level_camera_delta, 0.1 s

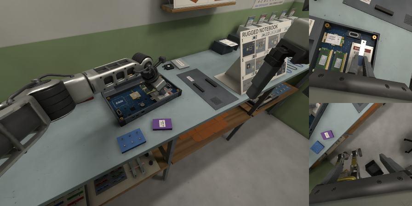R 257 169 193, 0 100 0, 100 0 2, 110. L 37 415 474, 39 88 28, 58 0 -81, 14. Base. Camera 1310, 0 72 69, 100 0 0

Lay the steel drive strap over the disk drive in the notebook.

R500500500 L500502500500500500515 B500500500
